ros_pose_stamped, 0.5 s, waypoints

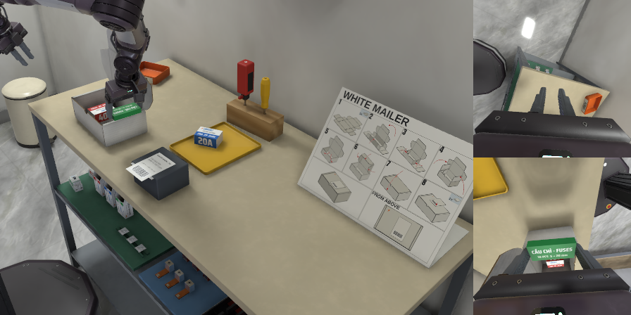R 370 -274 133, 16 34 -93, -91 42 -1, 88. L 438 219 158, 39 -12 -91, 92 1 39, 24. Base. Camera -609 -1214 886, 71 40 -58, 49 -87 1
right_pose: {position: {x: 0.3696, y: -0.2741, z: 0.1332}, orientation: {x: -0.529, y: 0.826, z: 0.102, w: 0.164}}
right_gripper: {position: 0.0883}
left_pose: {position: {x: 0.4385, y: 0.2193, z: 0.1576}, orientation: {x: 0.697, y: 0.686, z: 0.097, w: 0.184}}
left_gripper: {position: 0.0242}
base: {forward: 0.0000, left: 0.0000, turn_left: 0.000}

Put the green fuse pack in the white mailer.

right_pose: {position: {x: 0.4242, y: -0.1541, z: 0.1139}, orientation: {x: -0.547, y: 0.815, z: 0.107, w: 0.157}}
right_gripper: {position: 0.0848}
left_pose: {position: {x: 0.4402, y: 0.2200, z: 0.1569}, orientation: {x: 0.697, y: 0.686, z: 0.097, w: 0.184}}
base: {forward: -0.0001, left: 0.0000, turn_left: 0.000}
